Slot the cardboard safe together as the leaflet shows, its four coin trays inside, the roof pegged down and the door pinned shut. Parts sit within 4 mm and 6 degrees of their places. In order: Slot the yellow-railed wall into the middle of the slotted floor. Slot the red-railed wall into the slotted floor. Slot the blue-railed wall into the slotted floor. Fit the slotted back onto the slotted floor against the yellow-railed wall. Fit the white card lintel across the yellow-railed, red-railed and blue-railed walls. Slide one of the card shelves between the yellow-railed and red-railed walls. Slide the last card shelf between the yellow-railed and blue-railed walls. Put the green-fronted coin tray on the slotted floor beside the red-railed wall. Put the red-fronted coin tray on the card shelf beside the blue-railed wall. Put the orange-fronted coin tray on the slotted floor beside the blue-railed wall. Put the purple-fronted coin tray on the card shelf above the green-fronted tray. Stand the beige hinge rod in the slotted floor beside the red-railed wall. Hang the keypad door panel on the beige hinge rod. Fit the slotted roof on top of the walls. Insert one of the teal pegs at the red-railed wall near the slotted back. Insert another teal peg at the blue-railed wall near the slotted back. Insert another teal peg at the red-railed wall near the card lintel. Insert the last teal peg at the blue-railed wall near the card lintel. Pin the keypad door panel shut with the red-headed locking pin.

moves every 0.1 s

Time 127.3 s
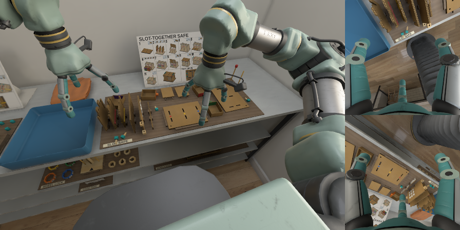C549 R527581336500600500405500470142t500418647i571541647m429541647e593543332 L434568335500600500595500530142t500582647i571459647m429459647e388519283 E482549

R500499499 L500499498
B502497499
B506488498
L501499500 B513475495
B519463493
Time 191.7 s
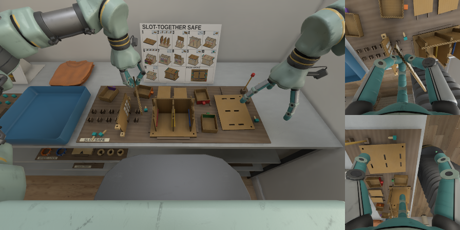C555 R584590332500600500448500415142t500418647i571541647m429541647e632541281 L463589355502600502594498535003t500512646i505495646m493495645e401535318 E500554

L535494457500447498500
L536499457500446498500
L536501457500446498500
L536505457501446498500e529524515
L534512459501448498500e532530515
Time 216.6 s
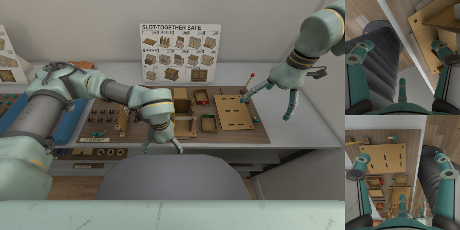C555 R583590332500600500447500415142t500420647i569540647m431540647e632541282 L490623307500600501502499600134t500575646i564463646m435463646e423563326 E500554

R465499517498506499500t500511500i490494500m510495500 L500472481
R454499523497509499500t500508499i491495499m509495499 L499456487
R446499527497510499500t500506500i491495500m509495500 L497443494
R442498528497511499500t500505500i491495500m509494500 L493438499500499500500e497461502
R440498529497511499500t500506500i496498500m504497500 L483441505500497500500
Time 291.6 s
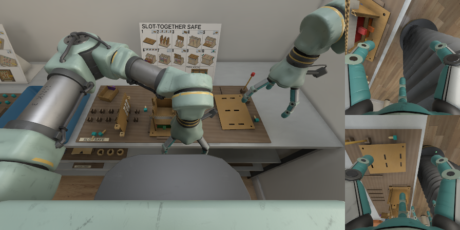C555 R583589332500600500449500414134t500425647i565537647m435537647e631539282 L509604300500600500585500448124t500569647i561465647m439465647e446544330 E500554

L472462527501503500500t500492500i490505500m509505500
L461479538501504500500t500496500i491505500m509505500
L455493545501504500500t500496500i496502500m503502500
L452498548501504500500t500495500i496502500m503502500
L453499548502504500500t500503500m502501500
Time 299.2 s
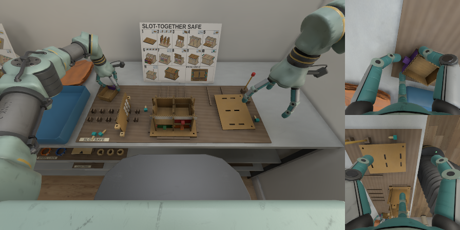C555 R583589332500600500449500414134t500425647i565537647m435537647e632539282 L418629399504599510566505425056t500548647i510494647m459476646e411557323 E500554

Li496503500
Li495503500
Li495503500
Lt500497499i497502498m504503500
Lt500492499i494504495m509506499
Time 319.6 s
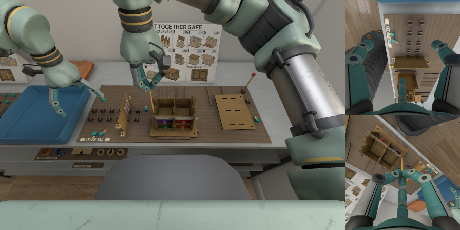C555 R482567325500600498401500489001t500492646i507504647m493504646e550529326 L419590335500600500452500588134t500575646i565462647m435463647e369542288 E500554

R485556492 L502498499
R495562497
R500562499e501552504
R501557499e501549501
R501546498 Le500504501
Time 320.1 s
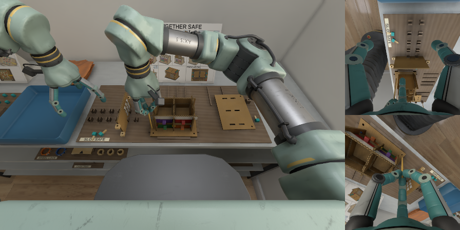C555 R479593324500600498401499488001t500491646i507504647m493504646e547549328 L419590335500600499452500588134t500575646i565462647m435463647e369543288 E500555

R501533498
R501519498
hold
hold
R502499499
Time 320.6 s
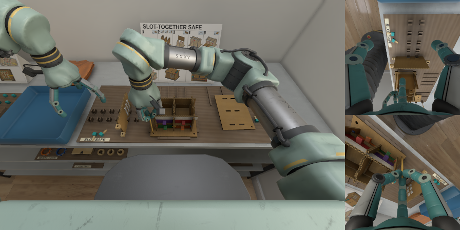C555 R479600324499600498401499488001t500491646i507504647m493504646e547557328 L419590335500600500452500588134t500575646i565462647m435463647e369543288 E500554

hold
R501499499
R501501499501500499500
R501503499
R501505498
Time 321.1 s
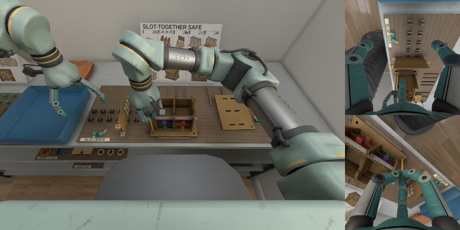C555 R479601324500600499401500488001t500491646i507504647m493504646e547557328 L419590335500600500452500588134t500575646i565462647m435463647e369543288 E500554

R501506498
R501506499
R501506499
R501506499
R501506499
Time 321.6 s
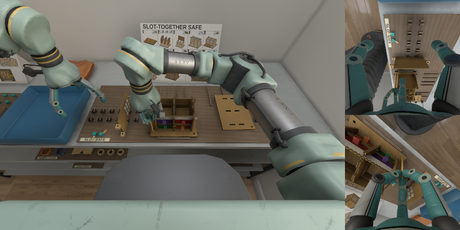C555 R479604324500600499401500488001t500491646i507504647m493504646e547559328 L419590335500600500452500588134t500575646i565462647m435463647e369543288 E500554

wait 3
Rt500508496i490494494m509495495
Rt500503498i496498498m503498498
Rt500499500i501500500m499500500
Rt500498500i502501500m498501500
Rt500497500i503501500m498502500
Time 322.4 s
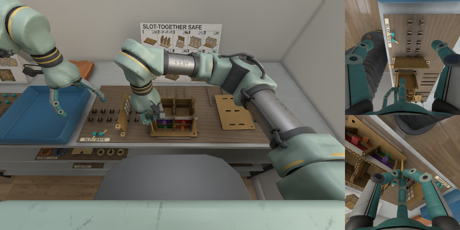C555 R479605324500600499401500488005t500489647i509505647m491505647e547560328 L419590335500600500452500588134t500575646i565462647m435463647e369543288 E500554

Rt500496500i504502500m497502500
Rt500493500i506504500m494504500
hold
hold
hold
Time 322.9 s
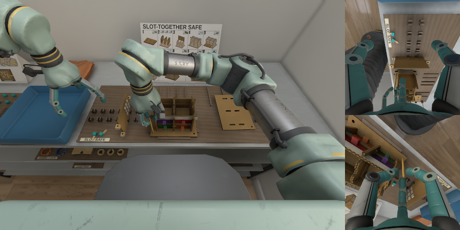C555 R479605324500600499401500488019t500482647i515509647m485509647e547560328 L419590335500600500452500588134t500575646i565462647m435463647e369543288 E500554

R501497499 Lt500495500i497502500m503502500
R501489499 L504500501501507500500t500488500i490506500m510506500
R502479499 L508503504501517500500t500489500i490506500
R507466499500498500500 L514506508501529500500t500492500i490506500m510505500
R515460500500497500500t500496500i504502500m496502500 L518509511501539500500t500495500i490506500m510506500
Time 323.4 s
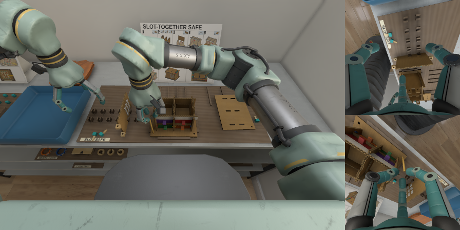C555 R480597324500600499401500487020t500482647i516509647m485509647e548556328 L422591337500600500472500596107t500562646i553469647m447469647e370543290 E500554

R533465502500493500500t500488500i511506500m489506500 L521510514502546500500t500496500i490506500m510506500
R550476503500490500500t500480500i517510500m482510500 L523512515502551499500t500495500i490506500m510506500
R561488504500488500500t500476500i522513500m478513500 L524512516502553499500t500493500i490506500m510506500
R565495505500487500500t500474500i524514500m476514500 L525512516502554500500t500492500i490506500m510506500
R565498505500487500500t500474500i524514500m476514500 L524512516502554500500t500491500i490506500m510506500
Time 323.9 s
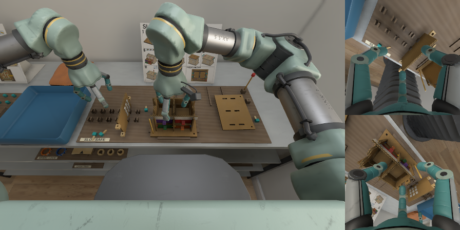C555 R501590325500600500404500472083t500450647i542524647m458524647e566548327 L432597344502600502547497588077t500552646i538478647m462478647e375543297 E500554

R565499504500487500500t500474500i524514500m476514500 L523512516502554499500t500491500i489506500m511506500
R565499504500487500500t500480500i519511499m481511499 L522512516502554499500t500488500i489506500m511506500
R565499504500487500500t500487499 L522512515502553499500t500488500i489506500m511506500
R566499505500487499500 L522511515503550499500t500488500i490506500m510506500
R566499505500487499500 L520510513502545499500t500488500i495503500m505503500
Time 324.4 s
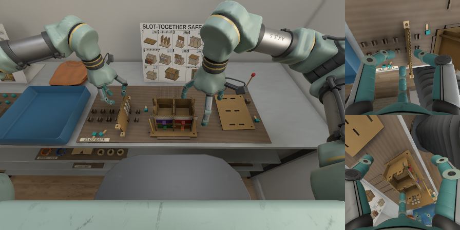C555 R529590328500600500411500454134t500424646i565537647m435537647e594546319 L441603351505600502595495530042t500535646i523487647m478487647e382543305 E500554

R566499505500487499500t500501500 L516508511502537500500t500488500i496502499m504502499
R565499505500486500500t500501500 L512505507501527500500t500499500i496502499m504502499
R565499504500486500500 L507502504501516500500t500498499i492505497m508505497
R565499504501487500500 Lt500499500i499500500m500501500
R564498504501487500500 Lt500494499i498501499m502502499
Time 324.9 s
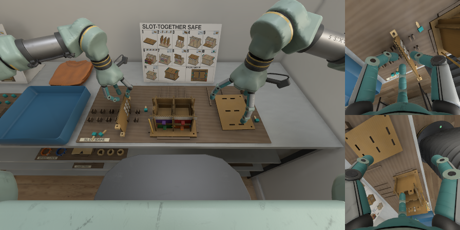C555 R557590330500600500422500437134t500425646i565537647m435537646e618543301 L445605354505600501600495499028t500527646i517490645m483490645e386543309 E500554

R563499505500487500500 Lt500492498i495503498m505503498
R559498505500488500500 Lt500499500i502499501m498498501
R553499504500489499500 Lt500499500i499500500m501500500
R543499503501491499500 Lt500501502i505497502m495497502
R533499502501493499500 Lt500500501
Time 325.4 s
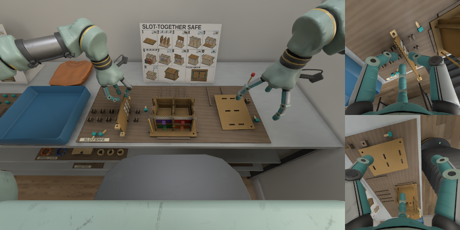C555 R580590332500600500434500425134t500425646i565537647m435537646e630541285 L444605354506600502600495499026t500523646i517490646m482490646e386543309 E500554

R519499501
R508498500500498500500
hold
hold
hold
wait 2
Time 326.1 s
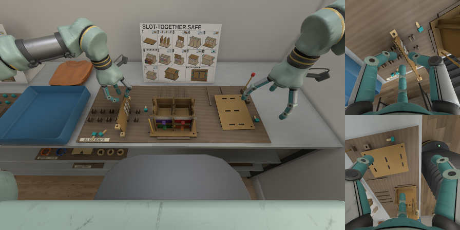C555 R584590332499600500436500424134t500425646i565537647m435537646e632541282 L444605354505600502600495499030t500523647i520488646m480489647e386543309 E500554

hold
L499499498
hold
hold
L499499499
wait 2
L500507499
L500515499t500496500i497502500m503502500
L500521499500500499500t500495500i496503500m504502500
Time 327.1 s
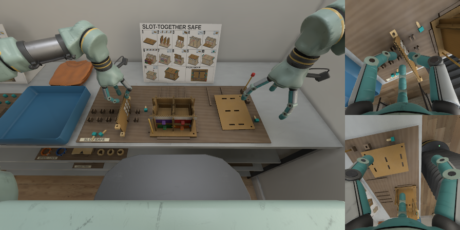C555 R584590332500600500436500424134t500425646i565537647m435537646e632541282 L444607354505600502600495499028t500522647i519489647m481489647e386544309 E500554

L499520499t500495500m504502500
L499513499t500495500i496503500m504503500
Lt500495500i496502500m504503500
Lt500495500i496502500m504503500
Lt500495500i495502500m505502500
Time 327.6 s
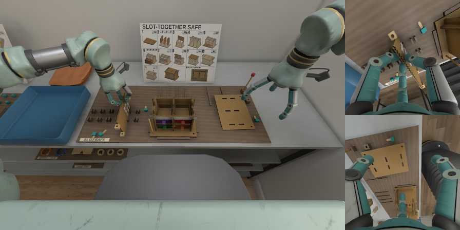C555 R584590332500600500436500424134t500425646i565537647m435537646e632541282 L444613354506600501600494499014t500514647i513493647m487493647e386548309 E500554

Lt500495500i495502500m505502500
Lt500501500i495503500m505503500
R500499499 Li500501499m506504499
Lt500501499m506505499
Lt500495498i496503498m504503497
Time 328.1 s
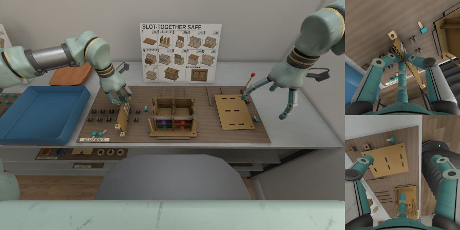C555 R584590332500600500436500424134t500425646i565537647m435537646e632541282 L444613354506600501600494499008t500515647i510494646m493495648e386548309 E500554

L500497499t500490496i489506495m509506494
L500490499t500485493i484509491m514509489
L500481499t500485493i484510490m515510489
L500476499i486510490
L499476498
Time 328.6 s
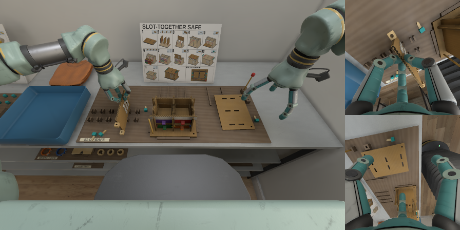C555 R584590332500600500436500424134t500425646i565537647m435537646e632541282 L444608354506600502600494499002t500512647i506495645m494495646e386545309 E500554

L499483499
hold
hold
L500498499
hold
L500497498
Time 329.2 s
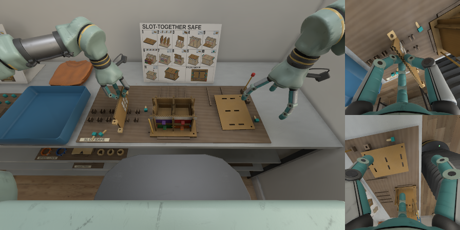C555 R584590332500600500436500424134t500425646i565537647m435537646e632541282 L444604354506600501600494499002t500512647i506495645m494495646e386543308 E500554

L500488498
L500477499
L500460499
L501448498500501500500
L507439495500506500500
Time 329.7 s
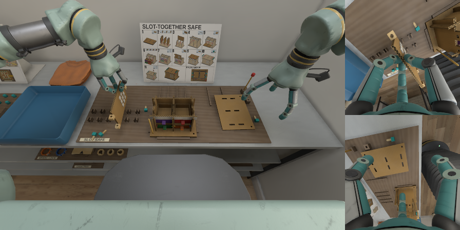C555 R584590332500600500436500424134t500425646i565537647m435537646e633541282 L444593354506600502600494499002t500512647i506495645m494495646e386536308 E500554

L517440490500513500500
L532451482500524501500
L546466476499533501500
L556481471499539501500
L560491470499542500500
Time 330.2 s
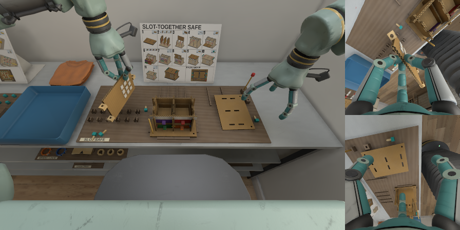C555 R584590332500600500436500424134t500425646i565537647m435537646e632541282 L459575347506600499593494464002t500512647i506495645m494495646e395523311 E500554

L561497469499544500500
L561499468499544500500
L560499468499544500500
L560499468499544500500
L561499468499544499500
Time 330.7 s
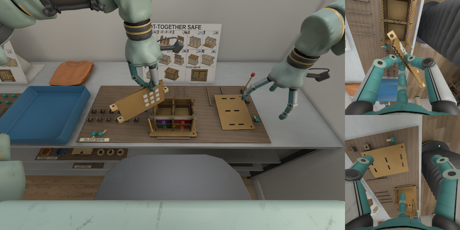C555 R584590332500600500436500424134t500425646i565537647m435537646e632541282 L485574333503600495551494414002t500512647i506495645m494495646e415519320 E500554

L560500468499543500500
L557503470499541500500
L551506473499537500500
L535512481499526499500
L518516488499514499500
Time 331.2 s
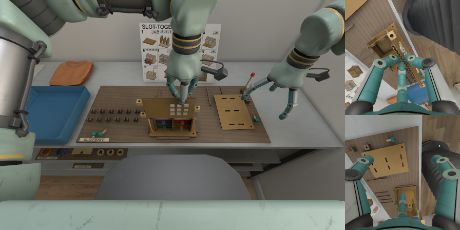C555 R584590332499600500436500424134t500425646i565537647m435537646e632541282 L508576321498600493496493400002t500512647i506495645m494495646e438517324 E500554

L505514495500505499500
hold
hold
hold
hold
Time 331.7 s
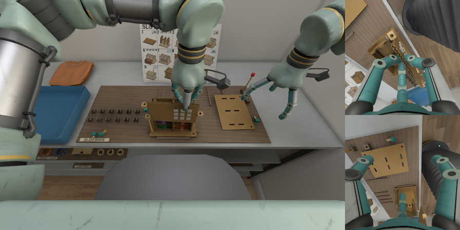C555 R584590332500600500436500424134t500425646i565537647m435537646e632541282 L510580320499600493491493401002t500512647i506495645m494495646e440519325 E500554

L500502499
L499505499
L498508499
L498508499
L499508499
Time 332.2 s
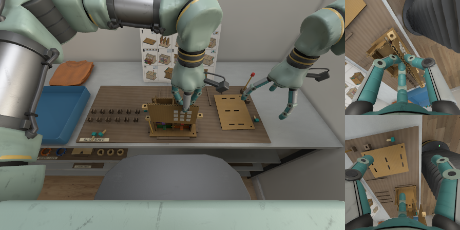C555 R584590332499600500436500424134t500425646i565537647m435537646e632541282 L510582320499600493492493401002t500512647i506495645m494495646e440521326 E500554

L499507500
L499508500
L499509500
L499507499
hold
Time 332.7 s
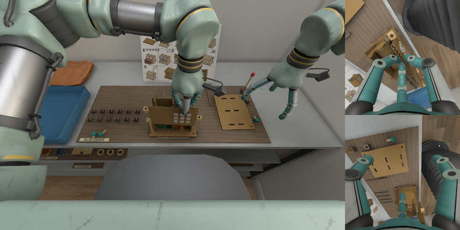C555 R584590332499600500436500424134t500425646i565537647m435537646e632541282 L510586321499600493492493401002t500512647i506495645m494495646e440524326 E500554

hold
hold
L499507500
L498516501500501501500
L498525502e503521505
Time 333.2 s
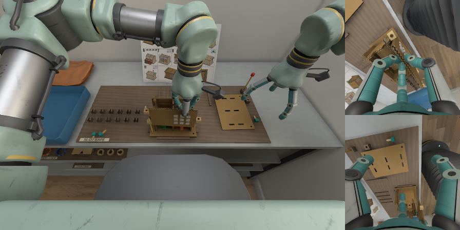C555 R584590332499600500436500424134t500425646i565537647m435537646e632541282 L510590321498600493491493401002t500512647i506495645m494495646e440525327 E500554

L498527502
L499526501
L499522499
L499522498501500500500
L498524498
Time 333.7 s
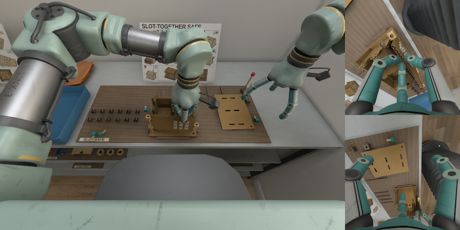C555 R583589332499600500436500424134t500425646i565537647m435537646e632541282 L510601322498600493491493401002t500512647i506495645m494495646e441533328 E500554

L498525499
L499523499
L499518499
L499512499
L499506499
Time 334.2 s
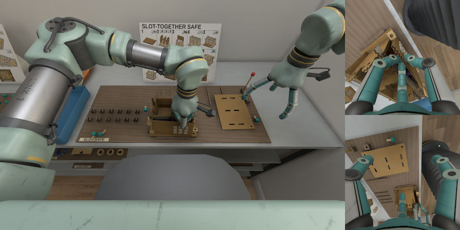C555 R584590332499600500436500424134t500425646i565537647m435537646e632541282 L509610322498600493491493401002t500512647i506495645m494495646e441539329 E500554

hold
hold
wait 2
Lt500490495i491507494m509507493
Lt500498498i500501499m500501498
Lt500503500i507498501m493498500
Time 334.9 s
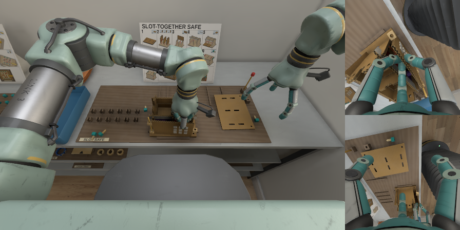C555 R584590332499600500436500424134t500425646i565537647m435537646e632541282 L510610322498600493491493401004t500513647i507495645m493495646e441539329 E500554

Lt500503500i508497501m492497501
Lt500502500i508497502m492497502
R498499498 L499498499t500501500i504498501m493497502
R492503495500499499500 L499490499i503499501m495497501
R485508491500498499500 L498479499m496497501
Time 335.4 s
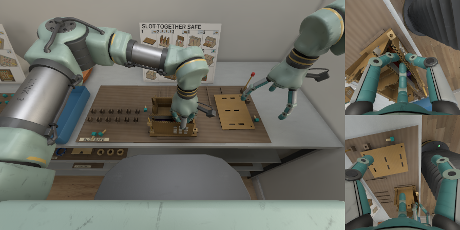C555 R582590332500600500436500423134t500425646i565537647m435537646e632541282 L509609322498600493491493401017t500516647i514492647m485492647e441539329 E500554

R476516486500497500500 L498463499m497497501
R469521482500497500500 L494453499500497500500t500504500i503498500m497498500
R462526477500496500500 L480454499501485500500m499499500
R458529476500495500500 L462463500502471500500
R456531474500495500500 L445477501503459500500e444495490
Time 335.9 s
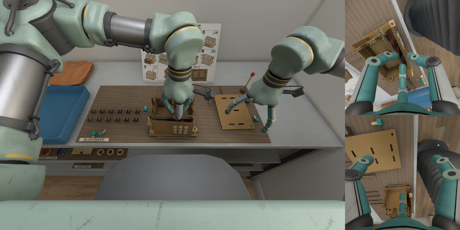C555 R568601324500600500441500420134t500425646i565537647m435537646e628546288 L502592322499600495512495401024t500520647i517490647m482490647e434528327 E500554

R454531475500495500500 L438489501504454500500e439505488
R455531474500495500500 L436501501504453501500
R456531475500495501500 L441511501504456501500
R460530476500496501500 L459523500502468501500
R464526480500496501500 L478531499501482501500
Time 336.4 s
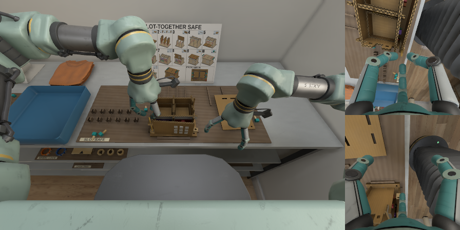C555 R550615314500600500446500416134t500425646i565537647m435537646e620556299 L479596324500600500567499425024t500520647i517490647m482490647e410532322 E500554

R472520489 L492531499
R480515497 L498524499t500495500i496502500m505502500
R488508501 L500514499i495503500m505503500
Lt500494500i495503500m505503500
Lt500494500i495503500m505503500
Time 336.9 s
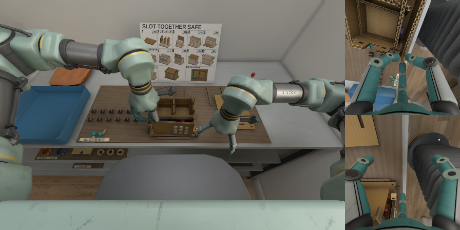C555 R543620312500600500448500415134t500425646i565537647m435537646e613562305 L478604323500600500569500427013t500514647i512493647m487493647e408539322 E500554

Lt500497499i497502498m504502498
R500499499 Lt500495498i493504497m507504497
Lt500495498i494504497m507504497
Lt500499500i500500501m501500500
Lt500498499i498502499m503502498
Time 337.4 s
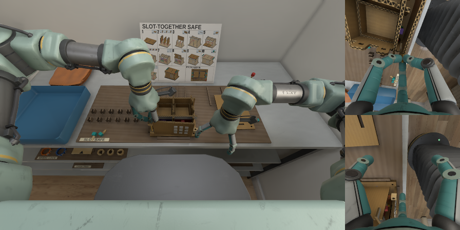C555 R543620313500600500448500415134t500425646i565537647m435537646e613562305 L478604324500600499569500427004t500510646i509495646m492495646e408539322 E500554

Li497502498
Lt500496499i495503498m504503498
Li496502498m504502498
hold
Lt500497498
Lt500498499i498501499m503501499
Lt500499499i499501499m502501499
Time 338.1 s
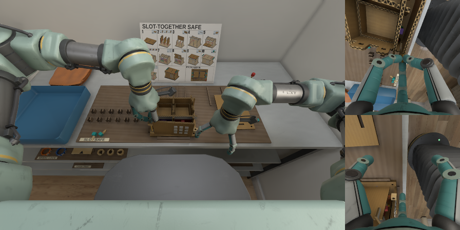C555 R543620313500600500448500415134t500425646i565537647m435537646e613562305 L478604324500600499569500427003t500509646i508495646m492495646e408539322 E500554

Li498501499
hold
Lt500497499i496503498m504502498
R499499502
R500498506
R500498509
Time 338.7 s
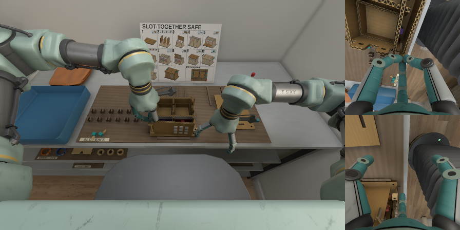C555 R543620314500600500448500415134t500425646i565537647m435537646e613562305 L478604324500600500569500427003t500509646i508495646m492495646e408539322 E500554

R500498510500499500500 Lt500498499i498501499m503501499
R499499509 Lt500499499m502501499
R499499508 Li499500499m501501499
R500499506 Lm501500500
R500499504 Lt500498499i497502499m503501499
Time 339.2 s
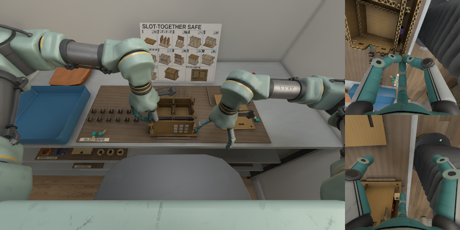C555 R543620318500600500449500414134t500425646i565537647m435537646e612561305 L478604324500600499569500427004t500510646i508495646m492495646e408539322 E500554

Lt500497499i496503498m504502498
hold
Lm504503498
Lm504502498
Li497502499m503501499
